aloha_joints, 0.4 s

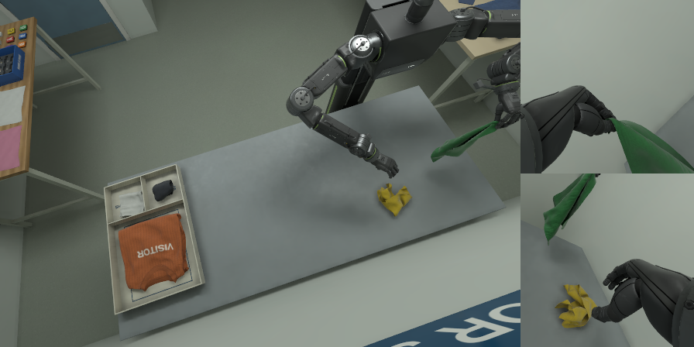R joints 75 70 -97 116 72 -14 5, 501 -180 201, 25 27 -93, 63 68 37, 41, tips 13 12 105, 18 65 105, 4 66 106, -10 66 102, -24 67 92. L joints 105 67 -100 139 32 -65 80, 503 179 381, 49 -7 -87, -86 12 -50, 0, tips 12 -32 106, 17 -42 105, 4 -40 106, -11 -38 102, -23 -40 92. Torso joints 798. Base. Camera 731 -743 1187, -36 3 -93, 27 96 -7
[1.837, 1.173, -1.745, 2.426, 0.555, -1.128, 1.403, 0.00, 0.012, -0.032, 0.106, 0.017, -0.042, 0.105, 0.004, -0.040, 0.106, -0.011, -0.038, 0.102, -0.023, -0.040, 0.092, 1.305, 1.224, -1.693, 2.021, 1.250, -0.249, 0.079, 0.50, 0.013, 0.012, 0.105, 0.018, 0.065, 0.105, 0.004, 0.066, 0.106, -0.010, 0.066, 0.102, -0.024, 0.067, 0.092, 0.798, 0.000, 0.000, 0.000]

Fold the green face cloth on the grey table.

[1.839, 1.175, -1.742, 2.428, 0.559, -1.129, 1.401, 0.00, 0.015, -0.053, 0.098, 0.016, -0.031, 0.101, 0.004, -0.034, 0.103, -0.011, -0.038, 0.102, -0.023, -0.040, 0.092, 1.305, 1.224, -1.693, 2.021, 1.248, -0.249, 0.080, 0.51, 0.013, 0.012, 0.104, 0.018, 0.065, 0.105, 0.004, 0.066, 0.105, -0.010, 0.066, 0.102, -0.024, 0.067, 0.092, 0.798, 0.000, 0.000, 0.000]
